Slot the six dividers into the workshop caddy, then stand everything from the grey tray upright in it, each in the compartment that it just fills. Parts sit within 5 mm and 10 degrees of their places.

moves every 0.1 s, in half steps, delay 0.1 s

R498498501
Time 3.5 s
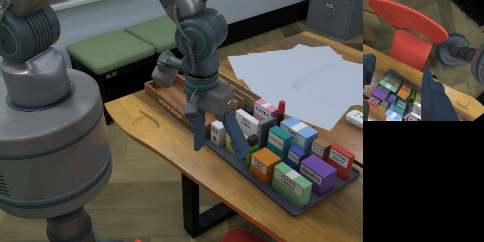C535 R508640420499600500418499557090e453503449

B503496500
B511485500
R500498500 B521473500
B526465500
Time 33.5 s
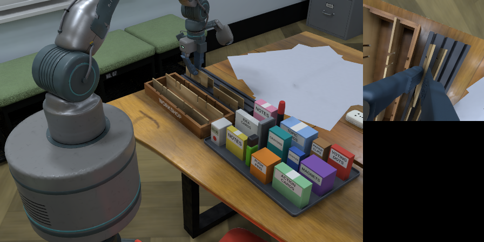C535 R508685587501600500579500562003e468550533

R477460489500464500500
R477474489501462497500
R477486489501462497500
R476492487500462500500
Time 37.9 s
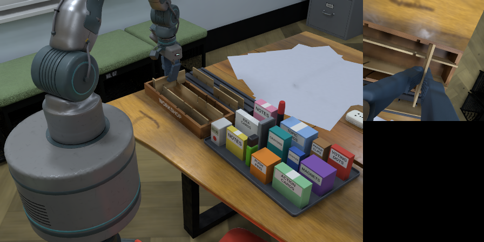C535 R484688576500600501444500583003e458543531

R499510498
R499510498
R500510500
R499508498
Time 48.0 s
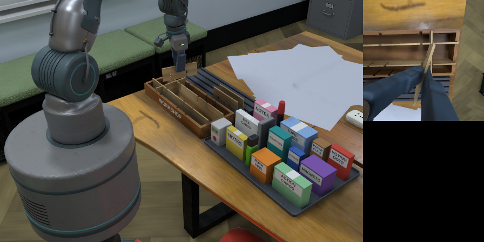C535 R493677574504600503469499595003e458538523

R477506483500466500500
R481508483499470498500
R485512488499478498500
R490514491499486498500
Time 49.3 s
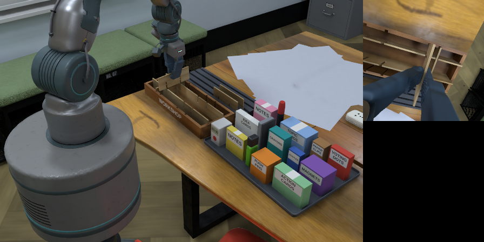C535 R488682570504600504444499583003e457537523

R499510498
R500510500
R500508500
R500506500
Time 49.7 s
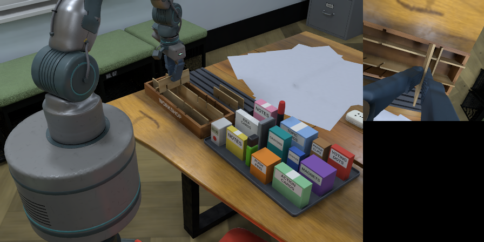C535 R488684570504600504444499583003e458539525

R497504499
R497506497
R497508497
R499506496
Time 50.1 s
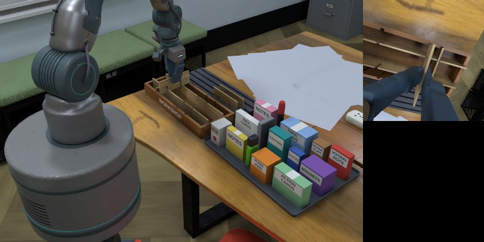C535 R488686570504600504444499583003e459540526

R499504498499500503500
R502506499496500506500
R503508501494500508500
R500510500
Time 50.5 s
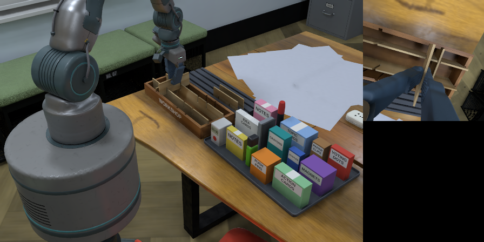C535 R488688570502600503444499583003e460541527

R499508498
R499508498
R500510500
R500510500
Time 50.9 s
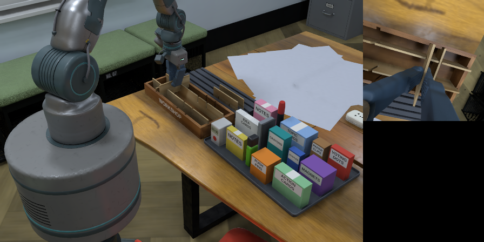C535 R488690570500600501444499583002e462543529

R499510498
R499508498
R497510499
R499508498
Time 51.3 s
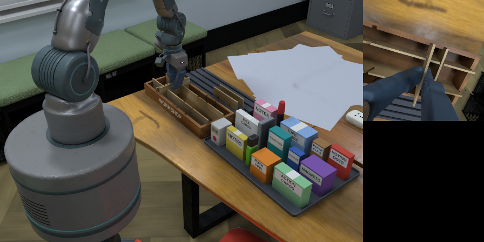C535 R488692570500600501444499583002e463544530

R499510498
R499510498
R497510499
R500508500
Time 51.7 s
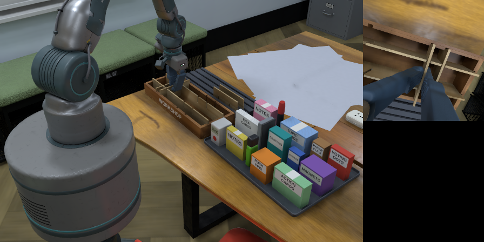C535 R488695570500600501444499583002e463546532

R500506500
hold
R499498498
hold
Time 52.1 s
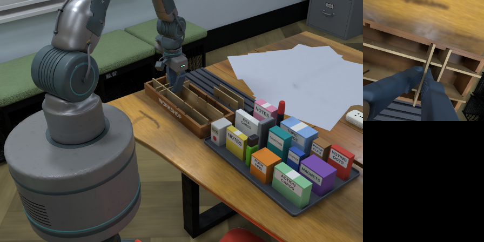C535 R488696570500600501444499583002e464547532

hold
hold
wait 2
R500498500500500500510
R500498500500500500504
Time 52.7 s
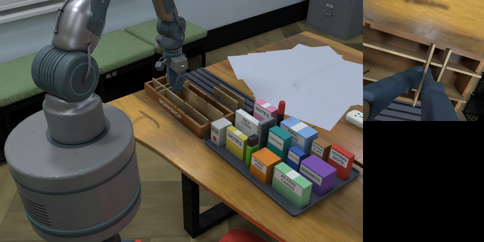C535 R488696570500600501444499583002e464547532

hold
hold
hold
hold
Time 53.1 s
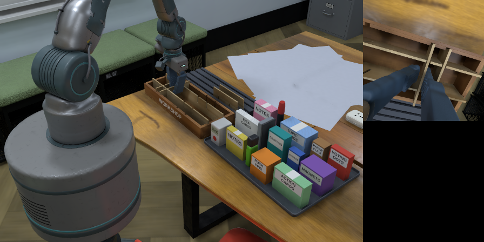C535 R488696570500600501444499583010e464547532

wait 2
R497484499
R497470499
R497454499
R501446497500502500500
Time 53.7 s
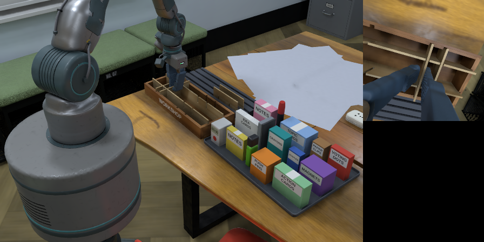C535 R488692570500600501444499583010e463545531

R509432495500510500500
R518426492500518500500
R528436488500528500500
R535456486500536500500
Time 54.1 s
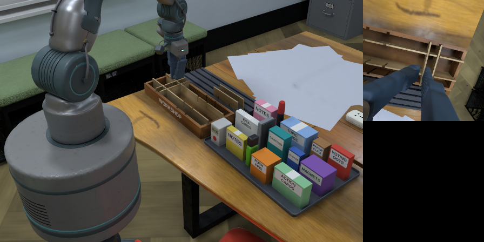C535 R491679569500600501451499587010e459538523

R541478484498540501500
R543490483498540501500
R540502482500540500500
R540508482500540500500
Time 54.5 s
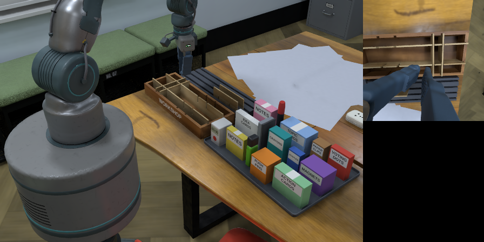C535 R499675566500600500477500597010e461536519

R538510482499540498500
R541510484499540498500
R541510484499540498500
R541512484500540500500
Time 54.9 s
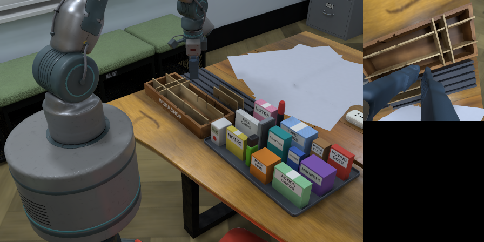C535 R509678563500600500509500600010e467539518

R539512484500540500500
R539510484501540497500
R540510482501540497500
R540510482499540498500
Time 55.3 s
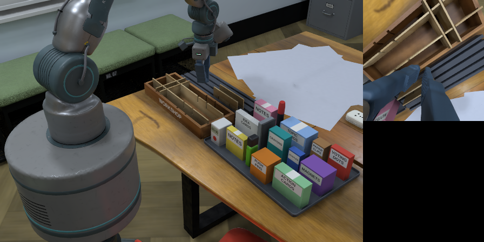C535 R516680560501600500534499594010e471541518

R541510484500540500500
R539510484500540500500
R539512484500540500500
R539510484499540498500
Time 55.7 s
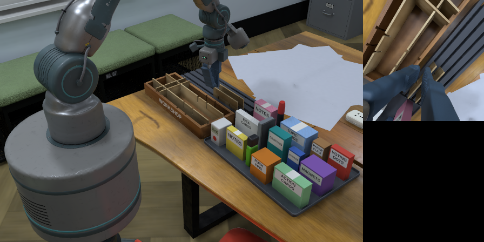C535 R524683557500600500559500581010e476544517

R539510484499540498500
R536510483501538497500
R529508486501530497500
R519504489500520500500
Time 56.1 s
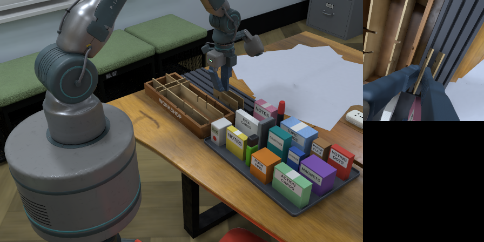C535 R533686554501600500579499561010e482548517

R508500497500510500500
R502498499
R497496499499500498500
R497496499
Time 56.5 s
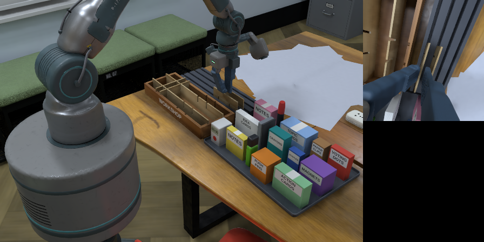C535 R534686553501600500583499556010e484549516

hold
hold
hold
R496508499
R496520499499500503500
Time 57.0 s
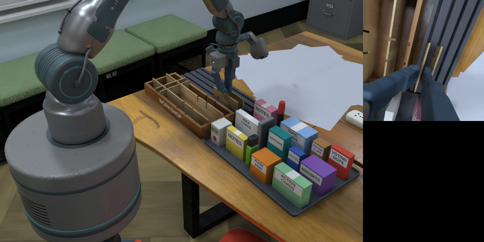C535 R534687553501600500583499556010e484549517

R496532501
R498536501
R495530498
R494522496
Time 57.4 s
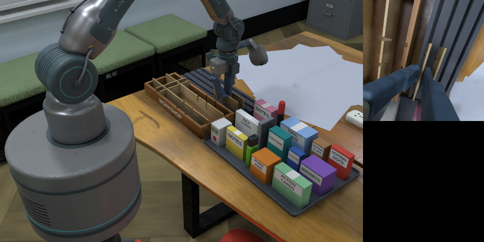C535 R534694553500600499583501556010e487553519

R495510498
hold
hold
R497496499500500500490
hold
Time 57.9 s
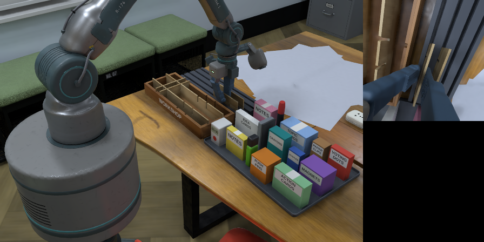C535 R534695553500600499583501556010e487554519

hold
hold
hold
hold
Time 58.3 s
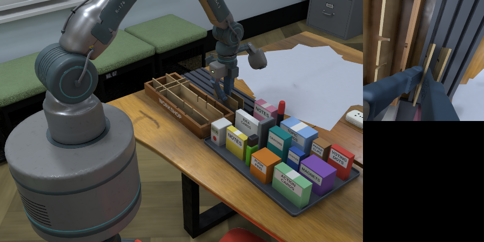C535 R534695553500600499583501556003e487554519

R498484501
R496468499499498498500
R493446498499492498500
R489434498500486500500
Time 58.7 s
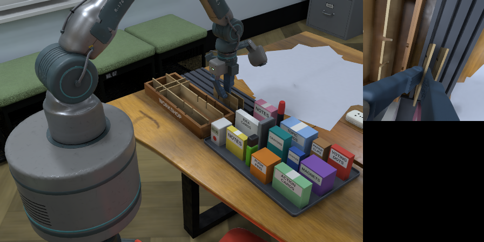C535 R533692553500600499582500557003e486552519

R482434498502476499500
R475444496502468499500
R471460495500464500500
R471474495500462500500
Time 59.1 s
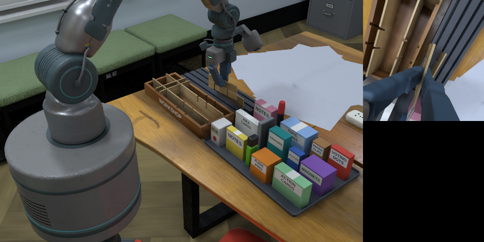C535 R530680552501600500571499571003e479544514

R473486495500462500500
R473490495500462500500
R473494495500462500500
R473496495500462500500
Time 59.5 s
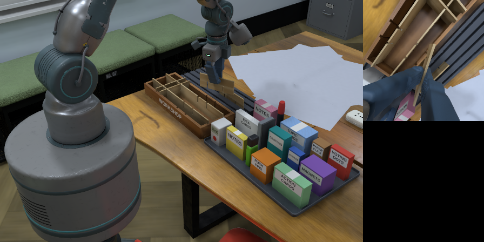C535 R525677551501600500549499587003e475540512

R473498495501462497500
R471498495501462497500
R471498495499462498500
R473496495500462500500
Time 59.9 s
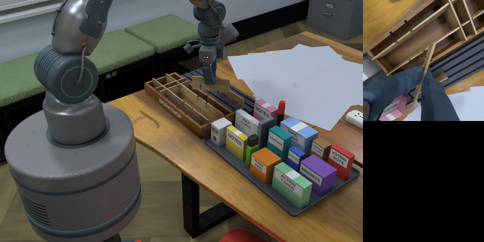C535 R519677550502600501523498597003e472538512

R473496495500462500500
R473496495500462500500
R473496495499462498500
R473498495501462497500
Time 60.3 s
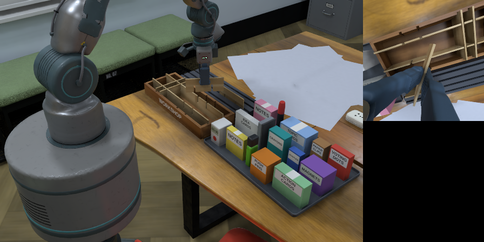C535 R514677549502600502493498600003e468536511

R473498495501462497500
R471500495499462498500
R473500495499462498500
R473502495499462498500
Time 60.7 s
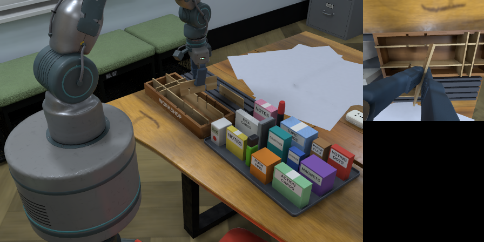C535 R509677548503600503469499595003e466535510

R475504496500466500500
R477508495500470500500
R484512497500478500500
R489516498499486498500
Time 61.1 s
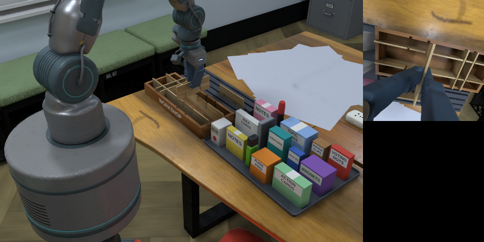C535 R504679548503600504446499584003e465534510

R493510498
R495502498500498500500
hold
hold
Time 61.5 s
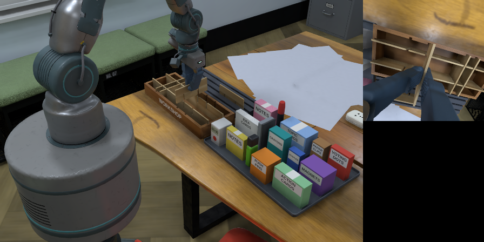C535 R503681547503600503444499583003e465535511

R500498500
R500502500502498499500
R499504498
R499508498
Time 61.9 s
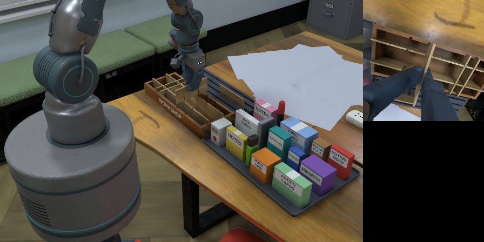C535 R504681548503600504443498582003e465535511

R499508498
R497510499
R500510500
R500510500
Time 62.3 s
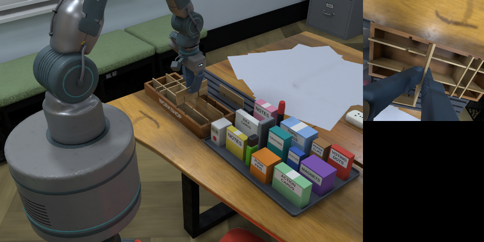C535 R504683547503600504443498582003e467536512

R500506500
R497504499
R495506498
R495508498
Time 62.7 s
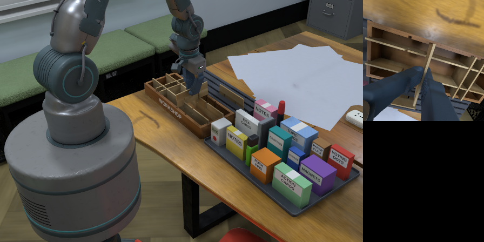C535 R504685547503600504443498582003e468537513

R497506499
R499504498
R500506500498500505500
R501508502494500508500
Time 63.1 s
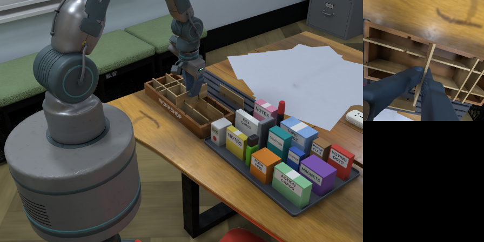C535 R504687547502600504443498582003e469538515

R501508502
R499508498
R499508498
R497510499500500500500
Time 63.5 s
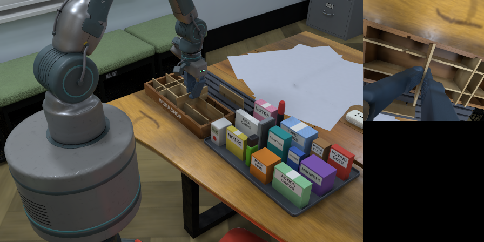C535 R504689547499600502443498582003e471540516

R498510501
R498510501
R499510498
R499510498
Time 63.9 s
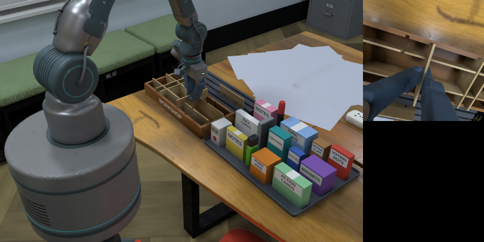C535 R504692548499600501443498582002e473542518

R499508498
R497508499
R497510499
R497510499
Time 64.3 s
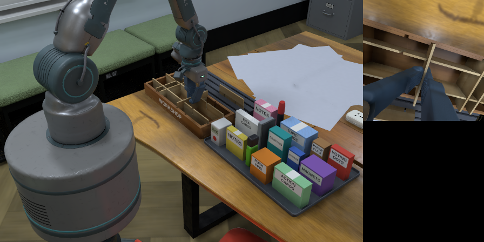C535 R504694547499600501443498582002e474543519

R500510500
R500508500
hold
R497498499
hold
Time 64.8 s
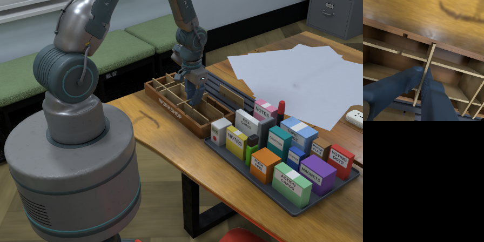C535 R504696548499600501443498582003e475544520

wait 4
R497498499500500500510
R497498499500500500504
hold
hold
hold
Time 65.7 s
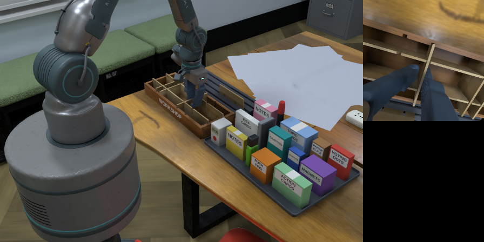C535 R504696548499600501443498582010e475544520

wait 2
R498484501
R498468501
R498454501
R500446500500502500500
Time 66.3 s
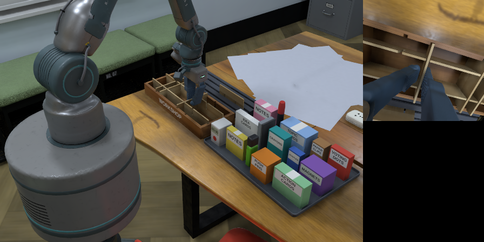C535 R504693548499600501443498582010e473543518

R507432502500510500500
R513426502500518500500
R520436504498528501500
R525456506498536501500
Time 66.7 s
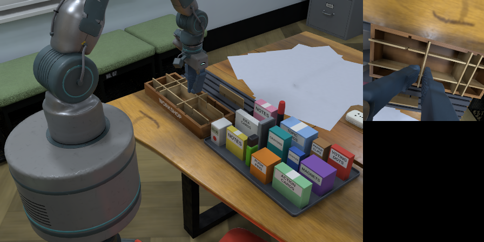C535 R506679548499600502451498587010e466535511

R530478508498540501500
R530492508500540500500
R532502508500540500500
R530508508500540500500
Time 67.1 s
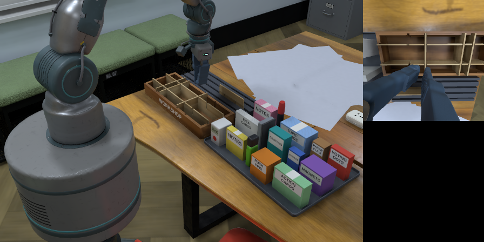C535 R511675550499600501473499596010e467535510

R530510507500540500500
R530510507499540498500
R532510506499540498500
R530512508499540498500
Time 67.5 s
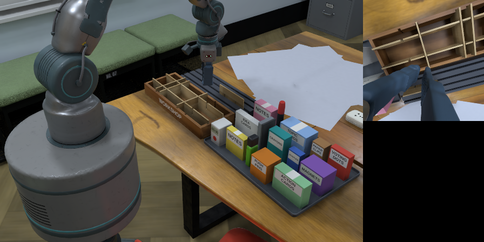C535 R518677551499600500502500600010e472539512

R530512508500540500500
R530510508500540500500
R530510507499540498500
R530510508499540498500
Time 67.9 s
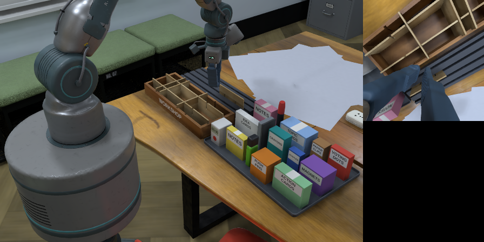C535 R525680553499600500530500595010e476543515

R530512507499540498500
R532510508502540499500
R530510507502540499500
R530510507499540498500
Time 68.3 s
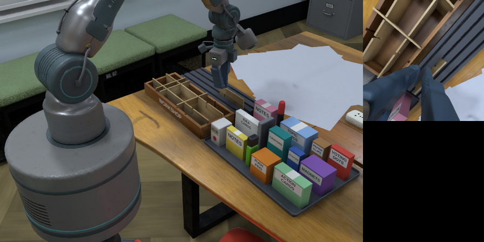C535 R532683555499600500559500581010e482548517

R528510507499540498500
R529510509499538498500
R522508507499530498500
R514504504499520498500
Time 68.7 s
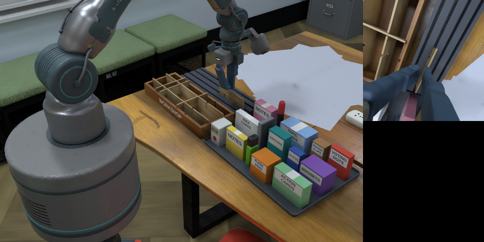C535 R538685557500600499577500564010e485551518

R507500502
hold
R497498499500500500500
hold
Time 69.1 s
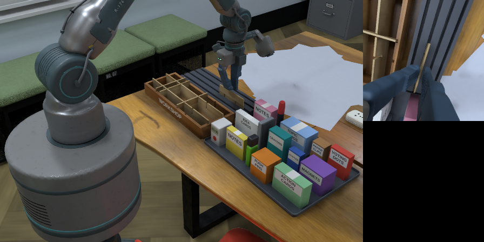C535 R540686557500600499583500556010e486553519

hold
R497506499
R495518498
R495532498
R497536499
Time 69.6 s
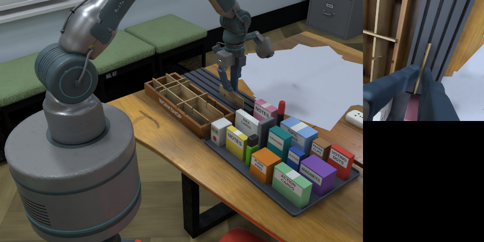C535 R540688557500600499583500556010e487554519

R497530499
R495520498
hold
R495502498
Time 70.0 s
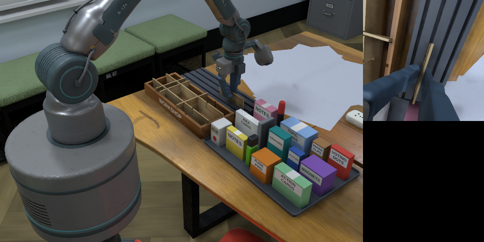C535 R540695557500600499583500556010e489557521

hold
R497498499500500500490
hold
hold
